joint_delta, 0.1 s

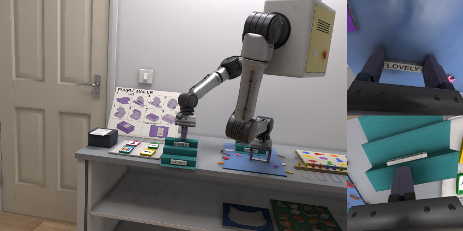R joints 68 -2 -116 71 83 -52 -42, 428 115 868, -10 18 -98, 87 50 0, 0. L joints 8 -2 -82 87 8 -90 13, 145 -132 781, 0 0 -100, 93 36 0, 70. Torso joints 578. Base. Camera -444 1270 1250, 62 -76 -19, -76 -64 7

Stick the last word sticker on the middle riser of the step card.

R498500499498500501499501 L499500500515500486502499
